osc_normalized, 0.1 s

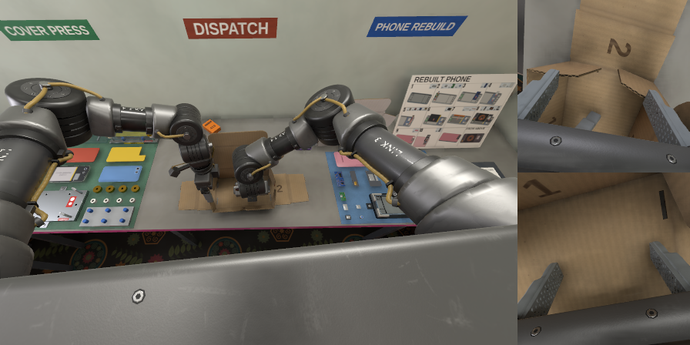R 440 -13 17, 32 -1 -95, -3 -100 0, 98. L 445 135 83, -7 0 -100, 100 -2 -7, 96. Base. Head -6 60. Camera 113 -7 732, 50 -5 -87, -10 -100 0

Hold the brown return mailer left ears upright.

[0.000, 0.000, 0.000, 0.000, 0.000, 0.000, -0.80, 0.011, -0.001, -0.007, 0.003, -0.007, 0.009, -0.54, 0.000, 0.000, 0.000, 0.000, 0.000]
